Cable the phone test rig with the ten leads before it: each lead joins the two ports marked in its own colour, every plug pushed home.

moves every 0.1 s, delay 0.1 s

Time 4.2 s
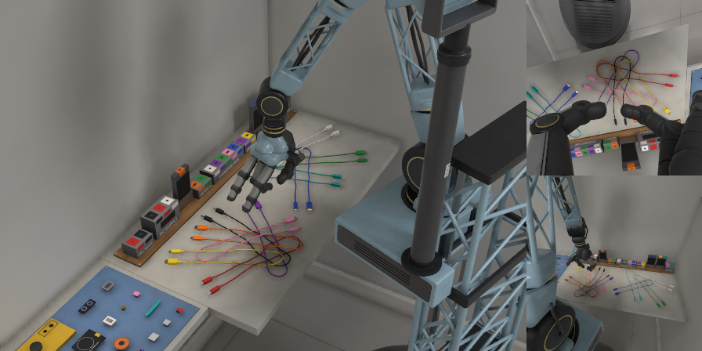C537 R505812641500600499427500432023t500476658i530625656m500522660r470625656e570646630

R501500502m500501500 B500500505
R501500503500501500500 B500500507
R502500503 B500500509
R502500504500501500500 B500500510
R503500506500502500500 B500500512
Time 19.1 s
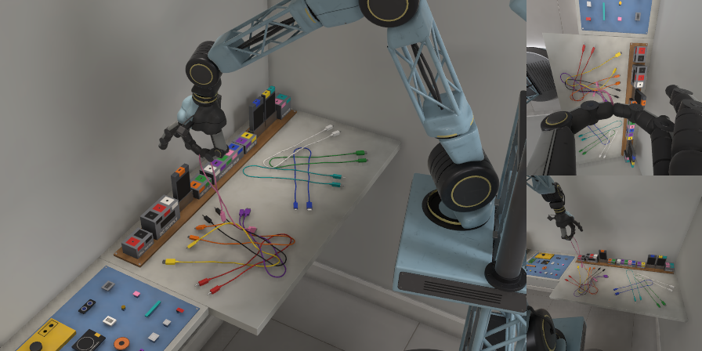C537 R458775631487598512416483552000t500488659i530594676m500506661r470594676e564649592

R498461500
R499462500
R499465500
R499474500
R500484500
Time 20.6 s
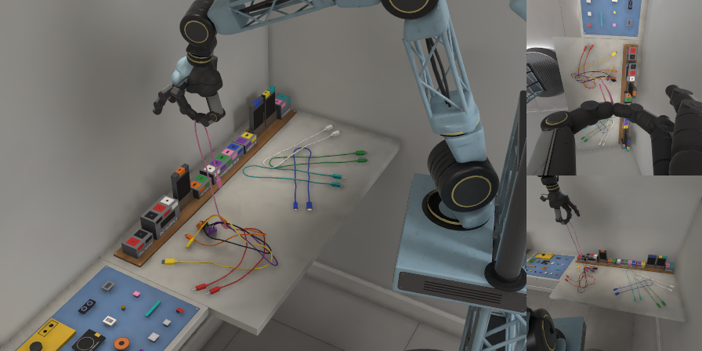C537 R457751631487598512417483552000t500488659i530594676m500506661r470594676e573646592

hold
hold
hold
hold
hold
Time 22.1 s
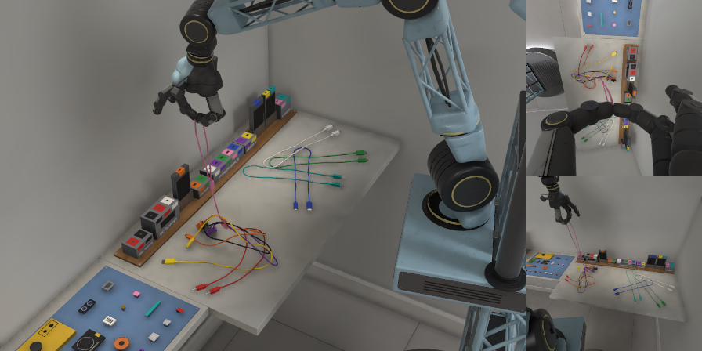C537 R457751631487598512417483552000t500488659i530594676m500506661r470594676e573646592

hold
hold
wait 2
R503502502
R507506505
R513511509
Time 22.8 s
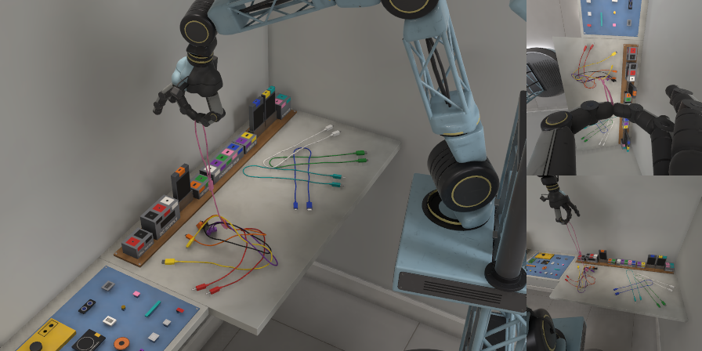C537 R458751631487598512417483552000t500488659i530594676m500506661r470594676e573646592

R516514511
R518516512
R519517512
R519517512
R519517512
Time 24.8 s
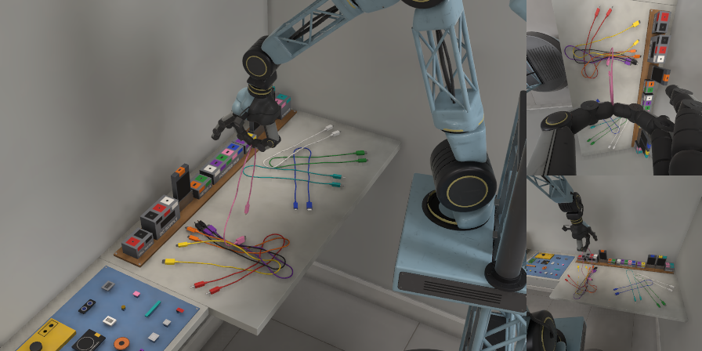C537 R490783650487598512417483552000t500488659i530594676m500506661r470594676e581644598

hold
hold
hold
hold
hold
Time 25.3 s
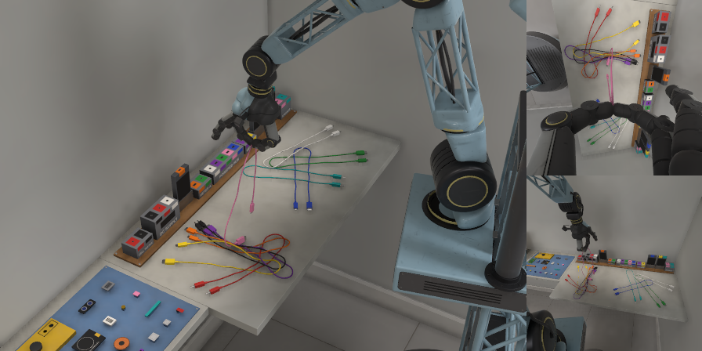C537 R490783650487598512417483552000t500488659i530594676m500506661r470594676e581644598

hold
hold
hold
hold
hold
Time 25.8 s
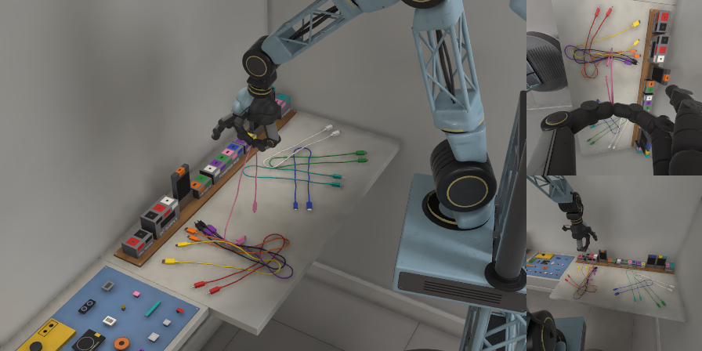C537 R490783650487598512417483552000t500488659i530594676m500506661r470594676e581644598

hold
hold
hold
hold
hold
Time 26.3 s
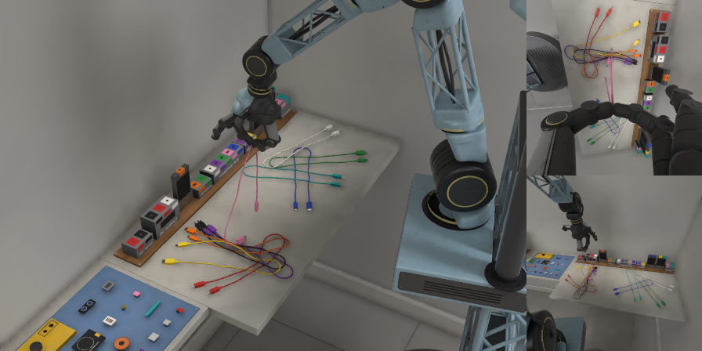C537 R490783650487598512417483552000t500488659i530594676m500506661r470594676e581644598

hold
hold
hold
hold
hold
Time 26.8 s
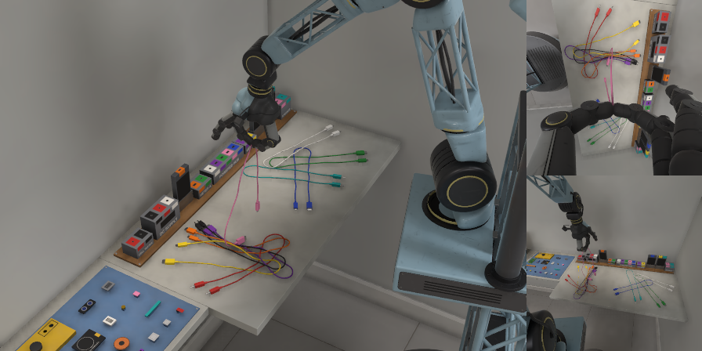C537 R490783650487598512417483552000t500488659i530594676m500506661r470594676e581644598

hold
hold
R495500496500499500500
R489499490500497500500
R480499482500492500500
R473500477500486500500
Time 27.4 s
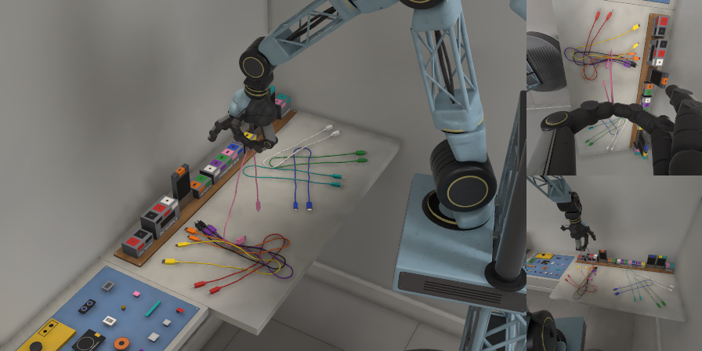C537 R487783647487598512415483550000t500488659i530594676m500506661r470594676e580644598

R469501475500478500500
R469501475500471500500
R471501477500466500500
R472502479500463501500
R473503480500462501500
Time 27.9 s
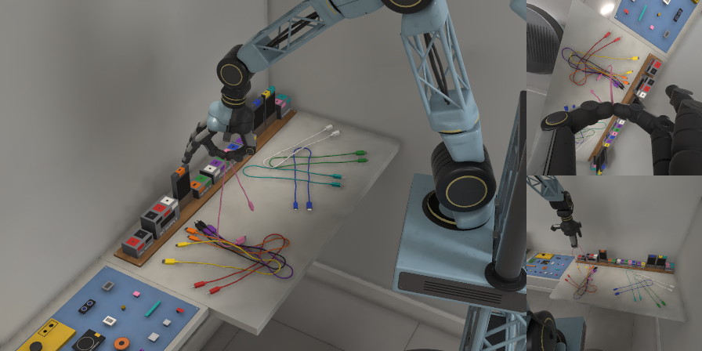C537 R470784633483599503401483498000t500488659i530594676m500506661r470594676e571647599

R475504482500462500500
R477505483499462500500
R477505484499462500500
R478505484499462501500
R478506484500461501500
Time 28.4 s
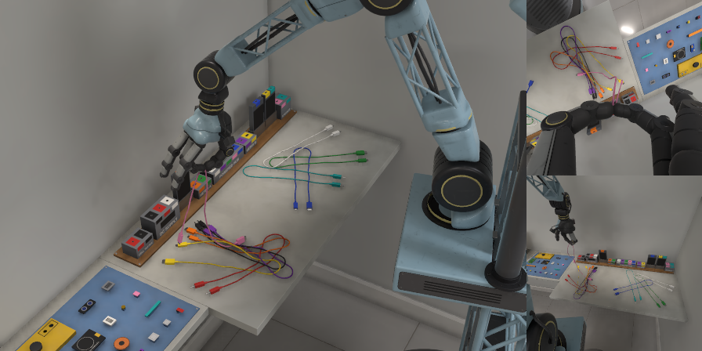C537 R458786623485599491426483435000t500488659i530594676m500506661r470594676e561651606

R479508485500462500500
R479509485500462500500e475515512
R479510485499462500500
R479511484500462501500
R480514486500462501500
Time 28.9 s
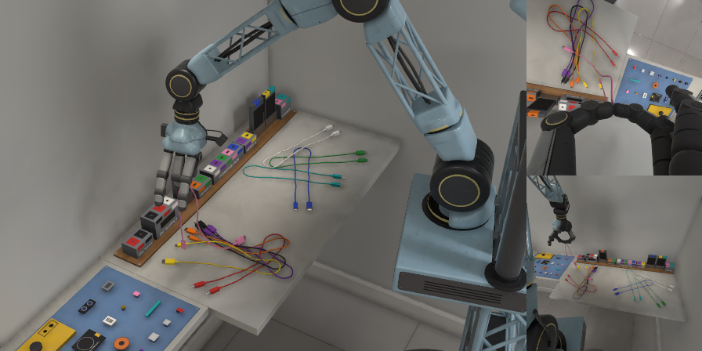C537 R447791615494599484486483403000t500488659i530594676m500506661r470594676e548660613

R481518486500462500500
R484524487500463500500
R489529489500463501500
R498532491500464501500
R507534492500466500500
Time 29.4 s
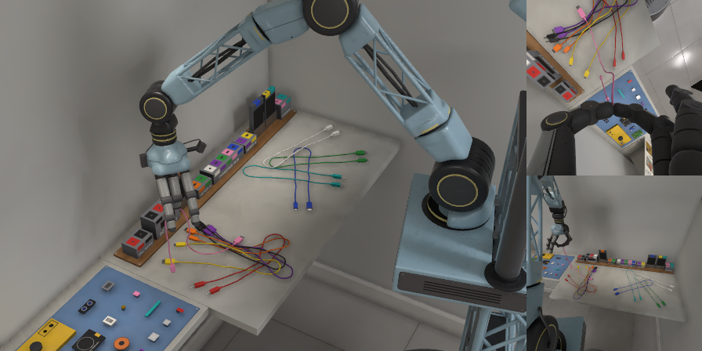C537 R441804608506598484551483415000t500488659i530594676m500506661r470594676e534672620

R515534490500471500500
R520533488500477500500
R524530488500484500500e496503498
R525528487500491500500
R527527487
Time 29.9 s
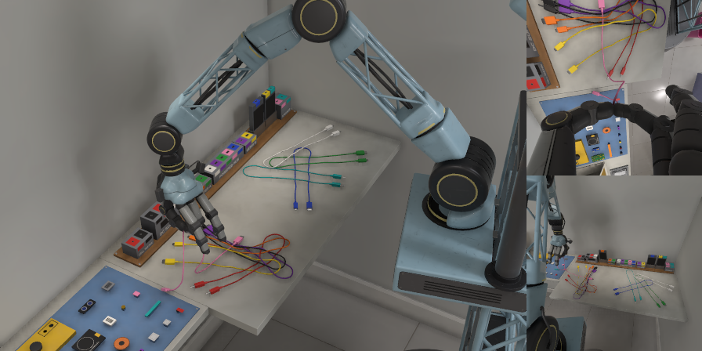C537 R451821603512598487578482440000t500488659i530594676m500506661r470594676e530676621

R528526488
R528526488
R528526488
R529526489
R529526490
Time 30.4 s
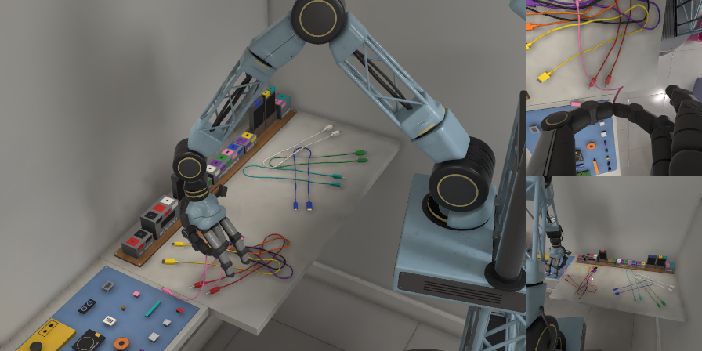C537 R466835596512598487578483440000t500488659i530594676m500506661r470594676e530676620

R529526490
R528527491
R528527492
R528527493e491507495
R527528493e489509495
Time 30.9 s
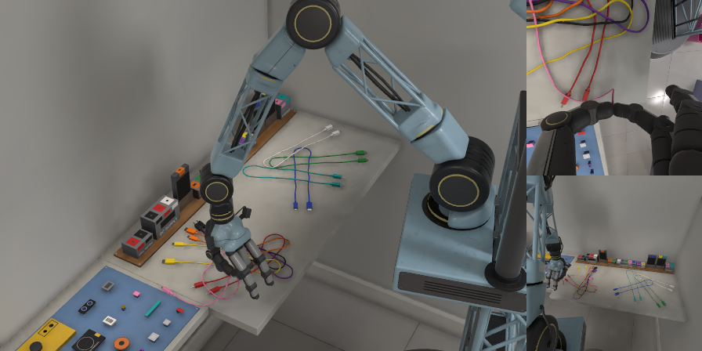C537 R481849592512598487578483440000t500488659i530594676m500506661r470594676e526679619

R526530494e487512496
R523530496e486515497
R519528497e486516497
R513522498e489513498
R507515500i500501500m500477483r500501500e492510499
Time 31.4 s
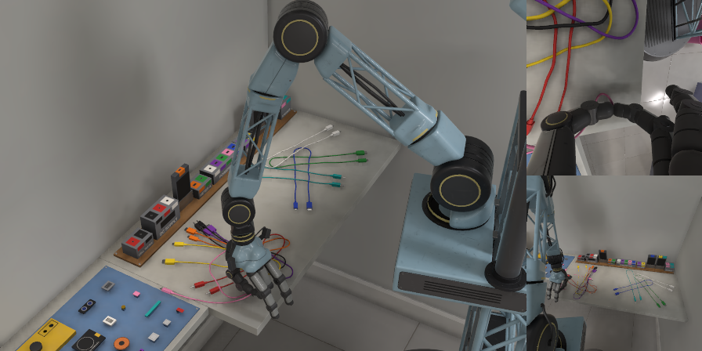C537 R492864590512598487578483440000t500488659i530594676m500506661r470594676e519686617

Rt500509493i500508496m500485488r500508496e496505500
R500501500t500498497i500520489m500501496r500520489
Rt500491499i500522487m500512499r500522487
Rt500490500i500520486m500514500r500520486
Rt500491501i500513490m500513501r500513490
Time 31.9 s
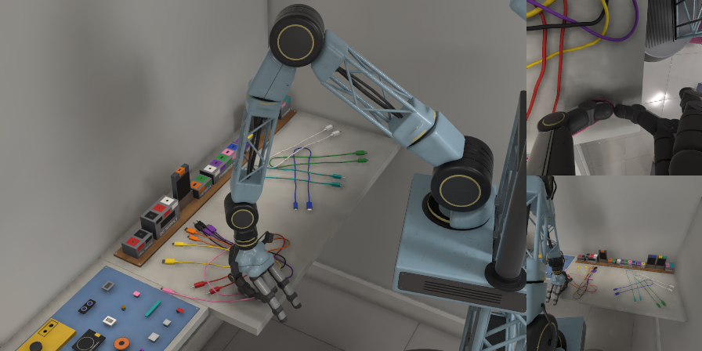C537 R493866590512598487578483440011t500481657i530617663m500515659r470617663e518687617

Rt500495501m500506501
Rt500498500m500501500
hold
hold
hold
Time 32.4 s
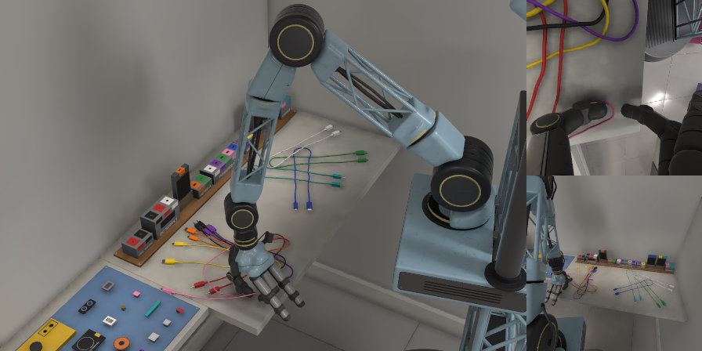C537 R493866590512598487578483440021t500477657i530625657m500521660r470625657e518687617

R500495500
R499490501
R497483502
R496478503
R495474504
R493472505t500502500m500499500e517482502
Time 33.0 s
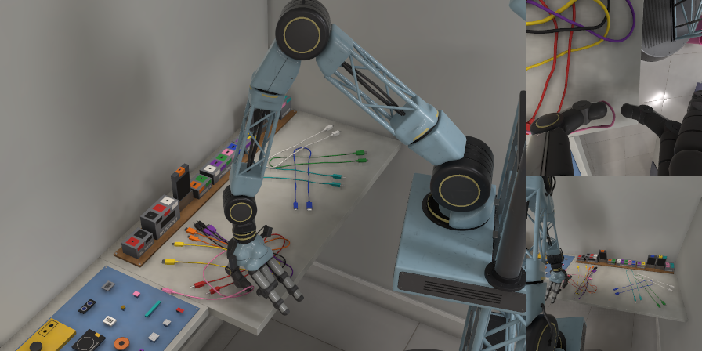C537 R492858591512598487578483440021t500477657i530625657m500521660r470625657e525680618

R491476507t500503500m500497499e515485502
R489480512501501499500t500509497i500497502m500487494r500497502
R482483523502504499500t500502500i500500499m500498500r500500499
R473483533503506499500t500505498i500499501m500492497r500499501
R468487540504507499500t500498501i500502498m500505503r500502498
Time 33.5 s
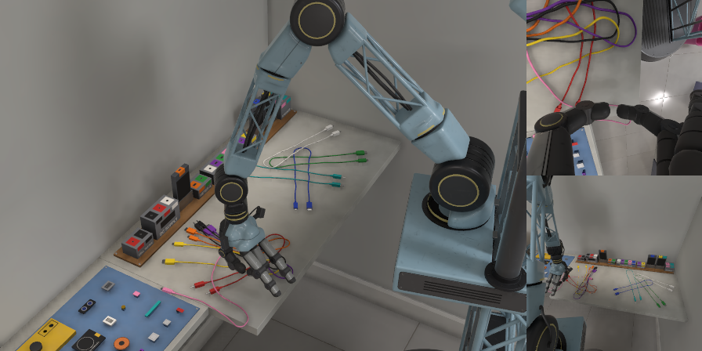C537 R484846598512599488576483437009t500482656i530623658m500514658r470623658e530675620

R466491542504506499500t500498501
R466496541503505499500m500505503
R466501541502503500500t500499501i500505496r500505496e489515512
R470511538i500505496r500505496
R475519530501501500500
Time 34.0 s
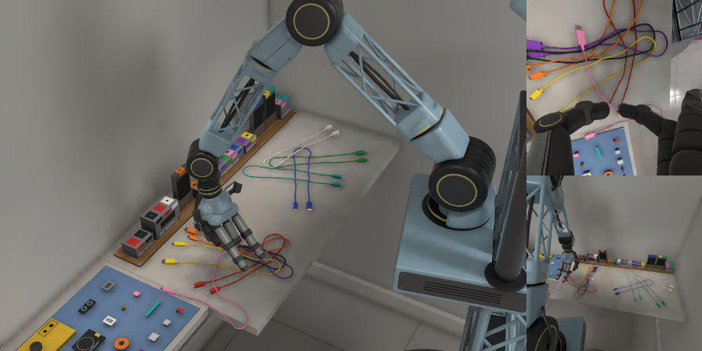C537 R467844620513599492570485430014t500480658i530621660m500517660r470621660e526682627

R485521519
R494517508
R499509501
hold
R500500500
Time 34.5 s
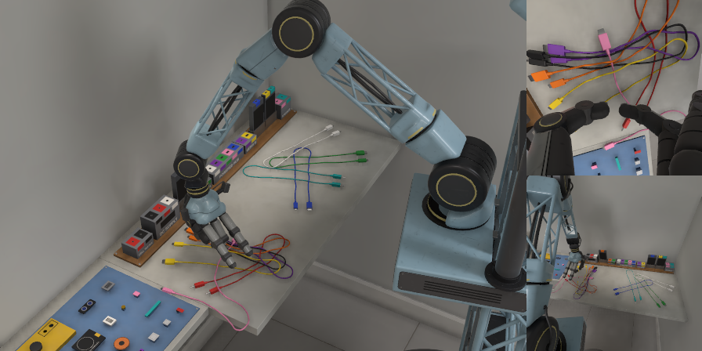C537 R461852626513599492570485430014t500480658i530625657m500517660r470625657e521689630

hold
hold
hold
hold
R503505501500495500500
R507510502500489500500
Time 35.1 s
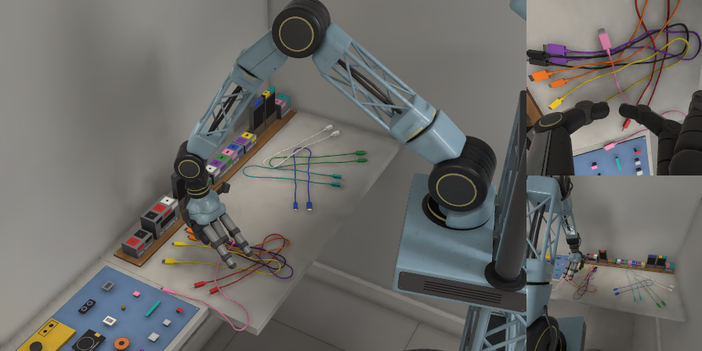C537 R462852627513599493571486431014t500480658i530625657m500517660r470625657e521689630

R509512502499487500500
R510512502499487500500
R510513502500487499500
R508513501500488499500
R506513501500490500500
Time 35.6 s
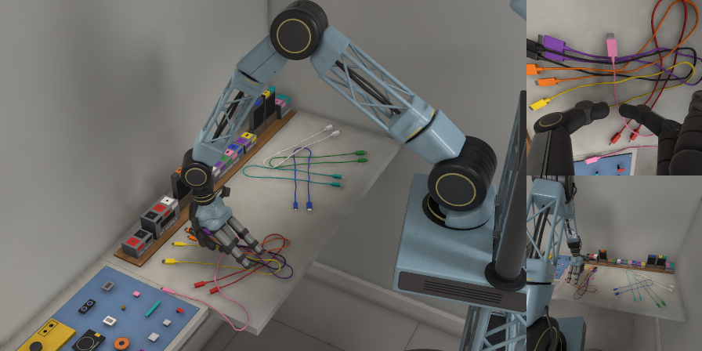C537 R466859628515599495585484450014t500480658i530625657m500517660r470625657e520693634

R505512501500493500500
R504511501500496500500
R502510500
R501509500
R499507500500500500500
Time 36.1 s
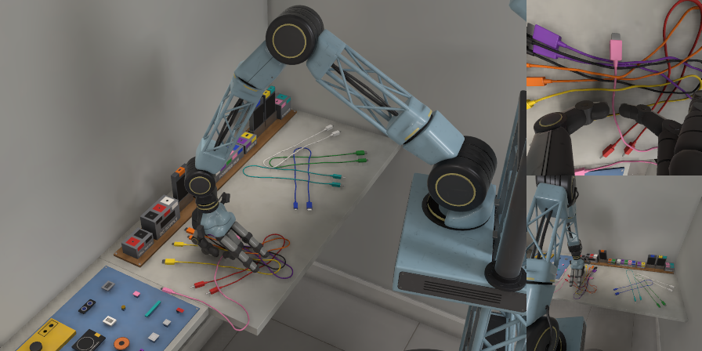C537 R468865628515599496589484456014t500480658i530625657m500517660r470625657e517696635

R499505500
R500504500
R500504500
R500503500
R500502500
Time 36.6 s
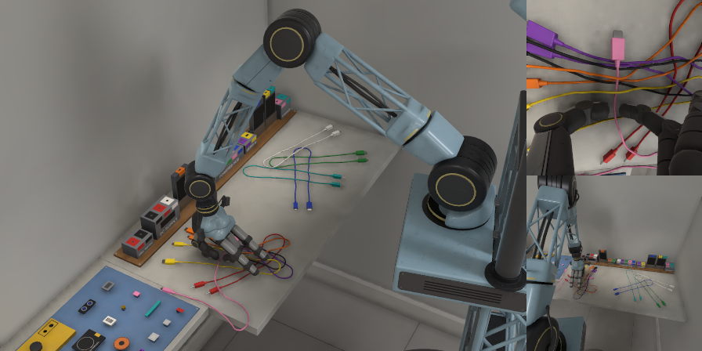C537 R468867628515599496589485456013t500481657i530625657m500517660r470625657e516698635

hold
Rt500499501
hold
hold
R501503500
R501504500t500498502
hold
hold
Rt500497503
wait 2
R501501500t500496504
R501499500t500499503m500498500
R501499500t500503501m500495500
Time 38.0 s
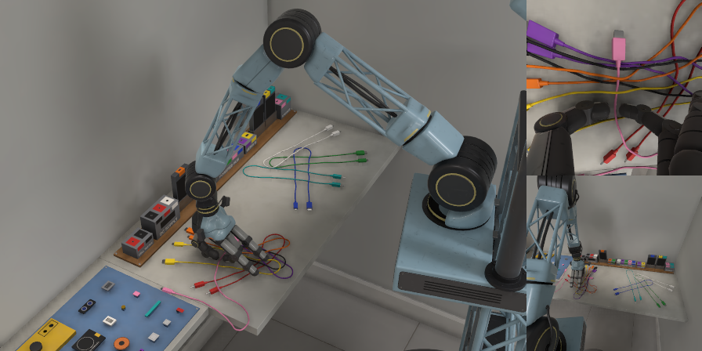C537 R468867628515599496589485456013t500481658i530625657m500517660r470625657e517698635

Rt500505500m500495500
Rm500495500
Rt500504500m500495500
Rt500504500m500495500
Rt500504500m500495500
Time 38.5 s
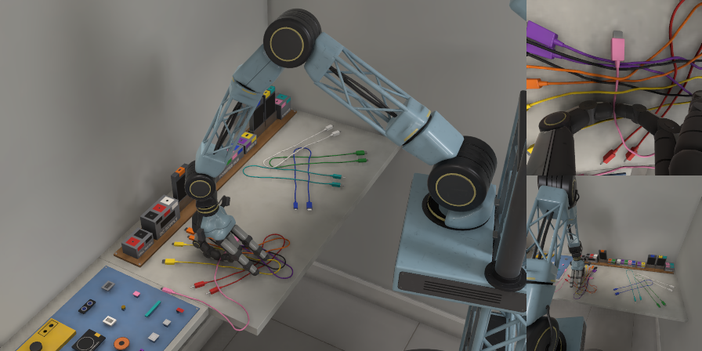C537 R468867628516599496589484456000t500486658i530625657m500510660r470625657e517698635

Rt500504500m500494500
Rt500505499m500494499
Rt500501499m500498498
Rt500507496i500498502m500489493r500498502
Rt500512492i500495505m500481487r500495505
Rt500515490i500492507m500475483r500492507
R500498500i500492507m500477484r500492507
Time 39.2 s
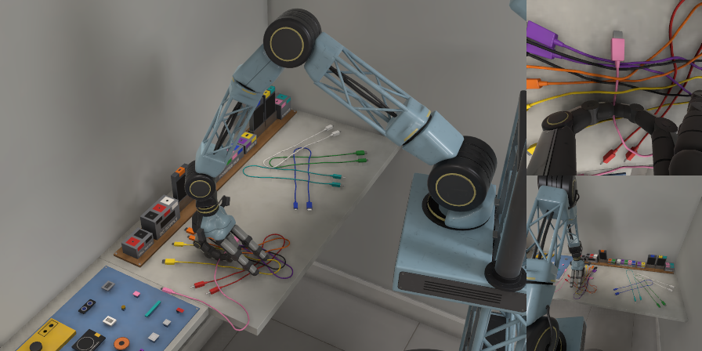C537 R468867628516599496589484456000t500489658i530622660m500506660r470622660e517698635

R499496500500499500500i500492506r500492506
R496495502500492500500i500492506r500492506e500499497
R492496504500485500500i500493505r500493505e499502499
R489497505500482500500i500493505r500493505e500505507
R489498506500482500500i500496502r500496502e501508515
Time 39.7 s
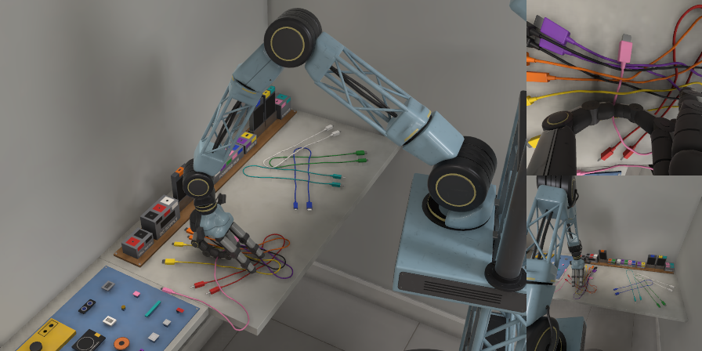C537 R466865629516599498594484469000t500489658i530610669m500506660r470610669e517698636

R488498508500482500500e502510519
R487498507501483500500i500500499r500500499e502511520
R487499507501489500500e502511517
R488500507500495500500e501510513
R490500506e501508510
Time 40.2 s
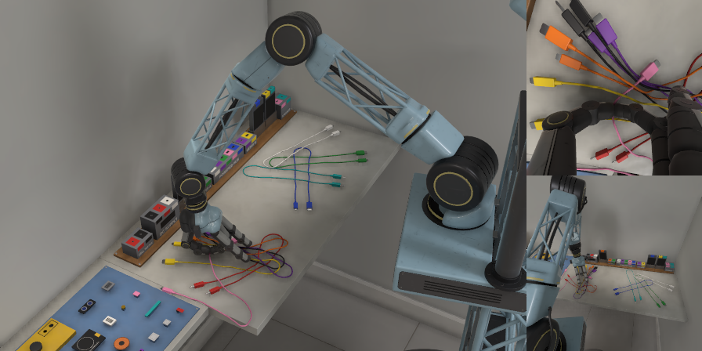C537 R459865633516599503599484495000t500489658i530602674m500506660r470602674e518704645

R492499504e501506509
R496500502500500501500e501503506
hold
hold
hold
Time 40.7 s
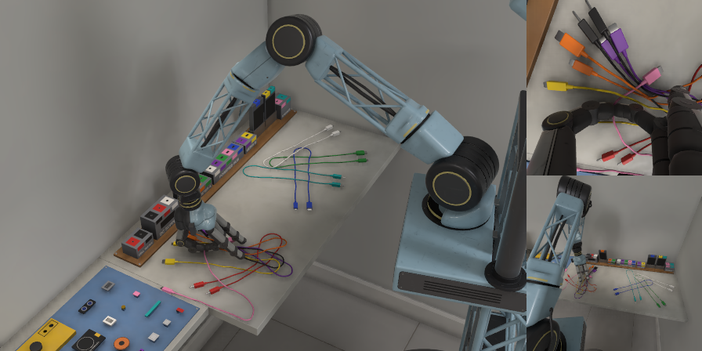C537 R457865634516599503599484496000t500489658i530602674m500506660r470602674e518705647

hold
hold
hold
R500496500
R501493501
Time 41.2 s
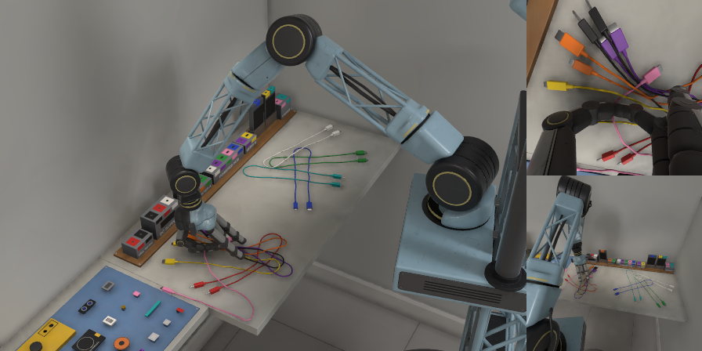C537 R457864634516599503599484496000t500489658i530602674m500506660r470602674e518705647

R502488502
R504485504498502500500
R506483506492508503500
R508483508486514505500
R507485509483517506500e536496544
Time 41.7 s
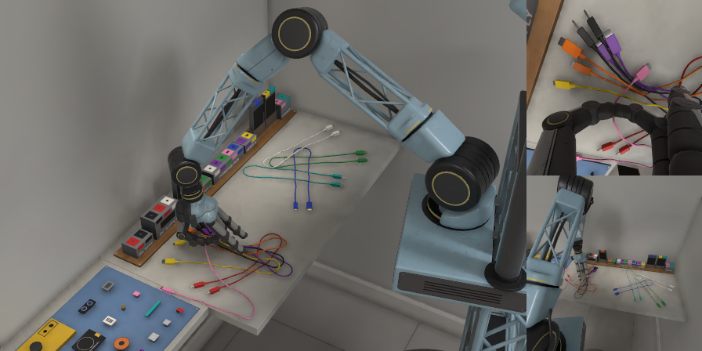C537 R458857636513599495599487490000t500489658i530602674m500506660r470602674e527700655

R506488508482518507500e537502546
R506490506481518507500e540507549
R507490507481518507500e543512551
R507491507481518507500
R506491507482518507500
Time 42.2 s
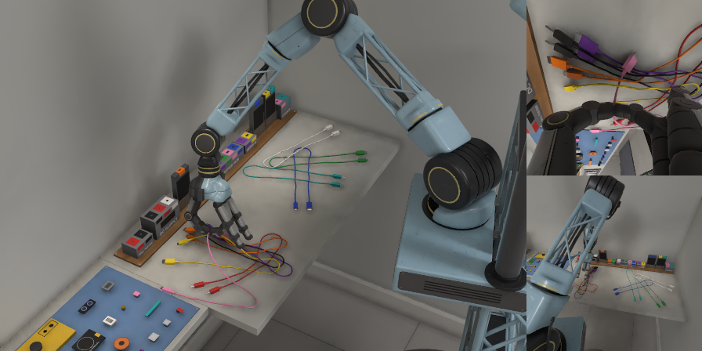C537 R461851638495593464592490462000t500489658i530602674m500506660r470602674e547703679

R507490507482518508500
R507489507482518508500
R508487507483516507500
R507485506486512505500e550527535
R505484505492507503500e539520524
